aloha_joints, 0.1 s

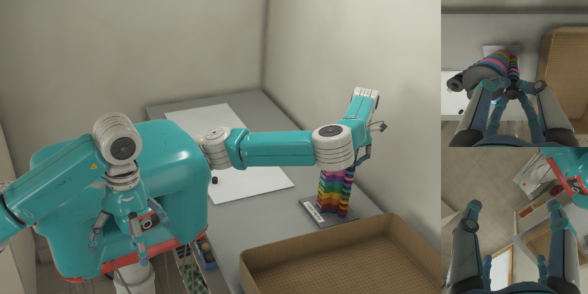R joints 113 40 -52 90 120 -116 -2, 346 -78 1313, 0 0 -100, 0 100 0, 126, tips 0 -73 123, 72 0 123, 0 72 123, -72 0 123. L joints 98 52 100 96 -106 -89 89, 130 702 1103, 0 -1 -100, 80 60 0, 18, tips 0 13 123, 17 0 123, 0 -18 124, -14 0 123. Torso joints 491. Base. Camera 1001 -237 1925, -74 40 -54, 47 88 0
[1.714, 0.902, 1.742, 1.681, -1.845, -1.557, 1.555, 0.14, 0.000, 0.013, 0.123, 0.017, 0.000, 0.123, 0.000, -0.018, 0.124, -0.014, 0.000, 0.123, 1.972, 0.696, -0.907, 1.579, 2.098, -2.022, -0.040, 1.00, 0.000, -0.073, 0.123, 0.072, 0.000, 0.123, 0.000, 0.072, 0.123, -0.072, 0.000, 0.123, 0.491, 0.000, 0.000, 0.000]

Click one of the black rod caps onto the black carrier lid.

[1.734, 0.904, 1.701, 1.671, -1.863, -1.583, 1.555, 0.12, 0.000, 0.012, 0.123, 0.016, 0.000, 0.123, 0.000, -0.017, 0.124, -0.013, 0.000, 0.123, 1.971, 0.699, -0.906, 1.584, 2.099, -2.021, -0.039, 1.00, 0.000, -0.073, 0.123, 0.072, 0.000, 0.123, 0.000, 0.072, 0.123, -0.072, 0.000, 0.123, 0.491, 0.000, 0.000, 0.001]
